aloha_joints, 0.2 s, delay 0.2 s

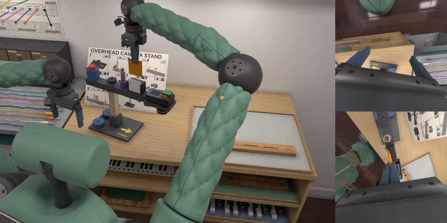R joints 133 9 -100 82 -48 93 -21, 673 171 391, 0 1 -100, 100 2 0, 2. L joints 139 72 -100 141 128 -101 72, 393 301 237, 0 0 -100, 0 100 0, 110. Torso joints 472. Base. Camera -276 -446 966, 72 36 -59, 45 -89 2
[2.432, 1.262, -1.742, 2.467, 2.241, -1.770, 1.250, 1.00, 2.321, 0.165, -1.752, 1.433, -0.836, 1.625, -0.361, 0.02, 0.472, 0.000, 0.000, 0.000]

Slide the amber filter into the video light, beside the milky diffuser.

[2.432, 1.264, -1.741, 2.468, 2.241, -1.770, 1.250, 1.00, 2.310, 0.167, -1.753, 1.450, -0.841, 1.608, -0.347, 0.00, 0.472, 0.000, 0.000, 0.000]
